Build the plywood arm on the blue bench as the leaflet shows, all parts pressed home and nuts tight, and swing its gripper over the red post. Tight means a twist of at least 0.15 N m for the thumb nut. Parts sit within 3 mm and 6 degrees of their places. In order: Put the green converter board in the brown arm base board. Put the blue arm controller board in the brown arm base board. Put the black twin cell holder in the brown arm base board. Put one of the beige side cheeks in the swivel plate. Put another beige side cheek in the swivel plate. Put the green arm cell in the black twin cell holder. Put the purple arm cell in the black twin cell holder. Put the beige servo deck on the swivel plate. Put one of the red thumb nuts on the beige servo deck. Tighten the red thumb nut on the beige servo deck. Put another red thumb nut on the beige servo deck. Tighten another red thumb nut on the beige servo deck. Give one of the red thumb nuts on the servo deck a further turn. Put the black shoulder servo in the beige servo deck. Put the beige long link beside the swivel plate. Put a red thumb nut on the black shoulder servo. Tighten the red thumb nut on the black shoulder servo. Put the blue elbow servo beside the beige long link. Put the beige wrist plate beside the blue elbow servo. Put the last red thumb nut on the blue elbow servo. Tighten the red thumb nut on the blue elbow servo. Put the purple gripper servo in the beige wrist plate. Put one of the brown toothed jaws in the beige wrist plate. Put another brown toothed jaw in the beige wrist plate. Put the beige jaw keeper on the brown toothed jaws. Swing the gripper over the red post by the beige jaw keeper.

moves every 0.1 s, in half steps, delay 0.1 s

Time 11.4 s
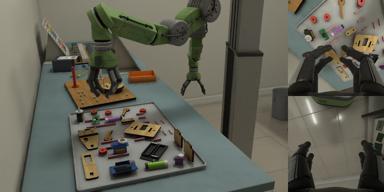C521 R580677723500600500400500494126t518426647i518574647m482574647r482426647e574563667 L463588493496600499595503470020t518520646i518484646m482483646r482516646e527545535

L483510512501474503500t500489497i500511495m500511495r500489495
L487508509501476503500t500498501i500496501m500497501r500504501
L491508509501476503500t500497500i500504499m500504499r500496499
L491508509501474503500t500505503i500490504m500490504r500510504
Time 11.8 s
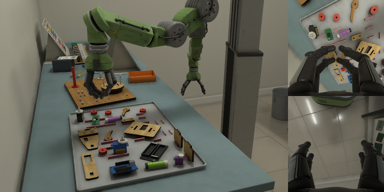C521 R580677723500600500400500494126t518426647i518574647m482574647r482426647e574563667 L459590496496600498599504489004t518513644i518492643m482492643r482508643e525546535

L490506508501474503500t500503501
L490508508500476500500
L486514511500482500500
L483522514499488502500m500499500
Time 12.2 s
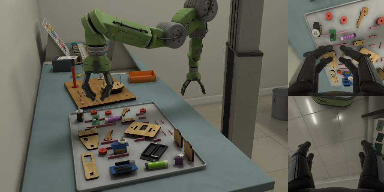C521 R581677723500600500400500494126t518426647i518574647m482574647r482426647e574563667 L456592497495600498600505508018t518517647i518483647m482483647r482517647e524547536

L483532514
L484538510
L492544507
L498546504
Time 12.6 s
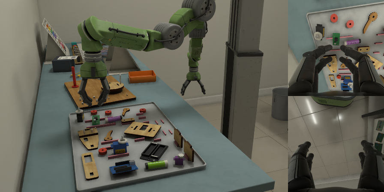C521 R580677723500600500400500494126t518426647i518574647m482574647r482426647e574563667 L452599500495600497599505513019t518518647i518483647m482482647r482517647e523548537

L502528501
L503508499
hold
hold
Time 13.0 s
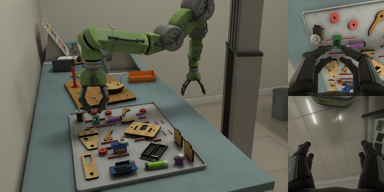C521 R580677723500600500400500494126t518426647i518574647m482574647r482426647e574563667 L451605500495600497599506513019t518518647i518483647m482482647r482517647e523550537

hold
L502510501502502501500
L503522499504502500500
L503530497
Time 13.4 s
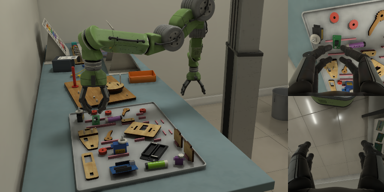C521 R581677723500600500400500494126t518426647i518574647m482574647r482426647e574563667 L452606500494600498599506512019t518518647i518483647m482482647r482517647e523550537

L501530498502502501500
L500526500
L502520501
L502516501
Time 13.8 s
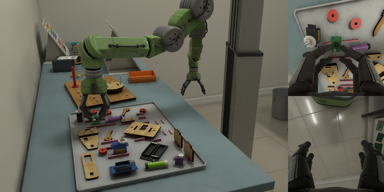C521 R580677723500600500400500494126t518426647i518574647m482574647r482426647e574563667 L452613500495600500599505511019t518518647i518483647m482482647r482517647e523550536

L502512501
L502506501
L502502501
hold
